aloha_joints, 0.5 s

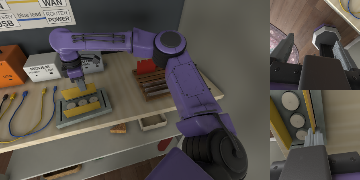R joints 115 31 71 80 -33 -108 9, 569 -153 82, 0 0 -100, 94 -34 0, 3. L joints 157 32 33 76 2 -120 59, 511 298 264, 0 0 -100, 0 -100 0, 94. Torso joints 629. Base. Head -42 46. Camera 111 -52 486, 52 -47 -72, -67 -74 0
[2.738, 0.555, 0.571, 1.327, 0.036, -2.090, 1.038, 1.00, 2.011, 0.537, 1.233, 1.389, -0.583, -1.879, 0.158, 0.03, 0.629, 0.000, 0.000, 0.000, -0.733, 0.802]

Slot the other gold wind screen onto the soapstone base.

[2.738, 0.554, 0.571, 1.327, 0.037, -2.090, 1.039, 1.00, 2.003, 0.534, 1.234, 1.385, -0.595, -1.865, 0.149, 0.00, 0.629, 0.000, 0.000, 0.000, -0.732, 0.802]
